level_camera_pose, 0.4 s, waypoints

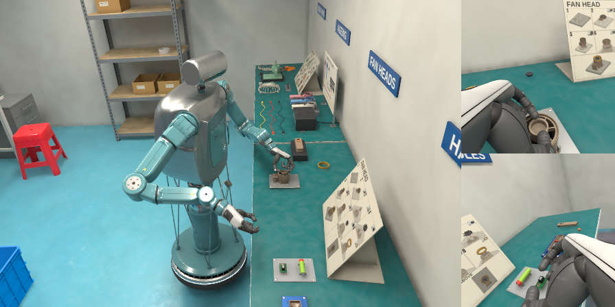R 43 897 1013, 86 50 12, 14 0 -99, 17, tips 17 24 106, 17 69 107, 7 44 74. L 201 986 1485, -4 77 -63, -100 0 7, 13, tips 18 -27 107, 18 -66 108, 6 -45 63. Base. Camera 1045, -3 50 87, 100 7 0
R511724503586550512514500401017t500500500i500500500m500500500 L550746621496577437400500507013t500500500i500500500m500500500 B500500500

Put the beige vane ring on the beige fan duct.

L550747621496577437400501507000t499498499i500504498
